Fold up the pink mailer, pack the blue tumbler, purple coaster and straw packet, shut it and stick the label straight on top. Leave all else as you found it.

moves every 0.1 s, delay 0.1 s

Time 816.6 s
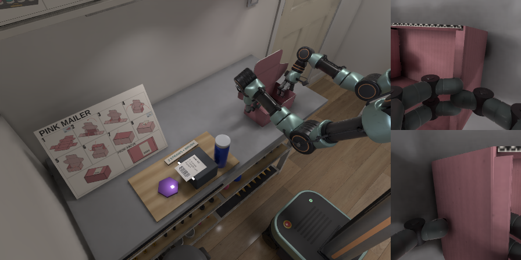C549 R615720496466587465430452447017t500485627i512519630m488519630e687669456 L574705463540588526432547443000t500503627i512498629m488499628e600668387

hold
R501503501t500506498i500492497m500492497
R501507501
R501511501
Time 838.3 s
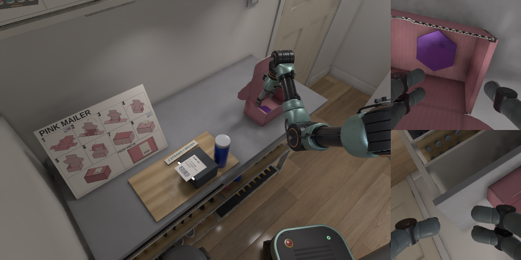C549 R703693453438568540422453459030t500476630i512523630m488523631e764671356 L578696464494599513436506424062t500539646i512460647m488460647e592666383

L446506458498476497500t500496500i500505500m500505500
L446508462497474498500t500495500i500504500m500504500
L443510463497472498500t500498500i500501500m500501500
L442510466497471498500t500496499i500504499m500504499
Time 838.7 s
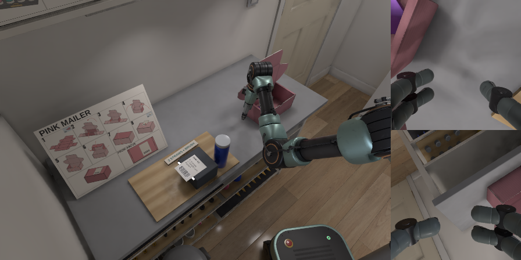C549 R703692453438568540422453459030t500476630i512523630m488523631e764671356 L555698447494599509467507406050t500535646i512468647m488468647e569667367

L440510467497469498500t500499499i500501499m500501499
L440510470497467497500t500495499i500504499m500504499
L438510472498466497500t500499500i500499500m500499500
L436509473500464498500
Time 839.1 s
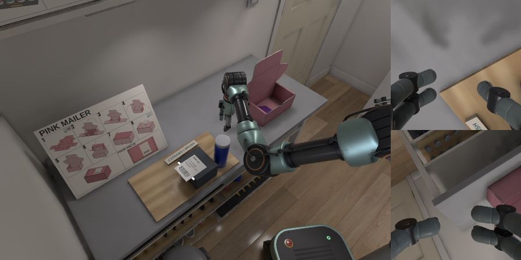C549 R703692453438568540422453459030t500476630i512523630m488523631e764671356 L531703433495600502510503401044t500532645i512471646m488471646e552658356

L438509474502464498500
L446508477503469498500
L459506482503477499500
L477503489501486500500
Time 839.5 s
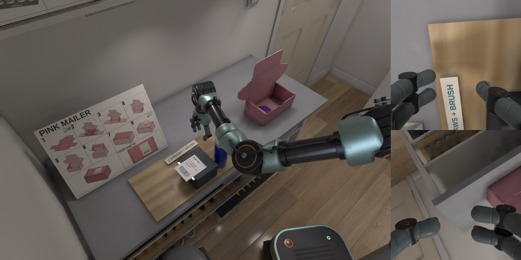C549 R703692453439568540422453459030t500476630i512523630m488523631e764671356 L503708422498600502560503420044t500531645i512470646m488470646e541647351

L492500496
hold
hold
L502513497
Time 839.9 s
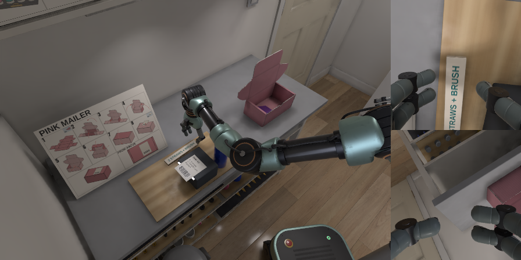C549 R703692453439568540422453459030t500476630i512523630m488523631e764671356 L499708421498600502566503425044t500531645i512470646m488470646e541647351

L501526496
L502531497
L501524500
L501516500
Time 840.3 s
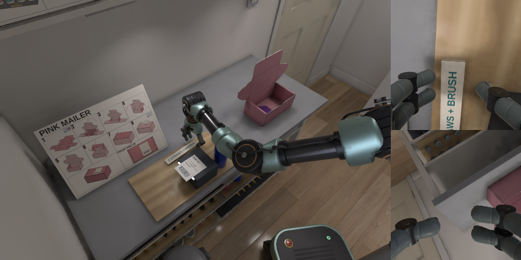C549 R703692453439568540422453459030t500476630i512523630m488523631e764671356 L499718420498600502566503425044t500531645i512470646m488470646e544650353

L501509499
hold
hold
hold
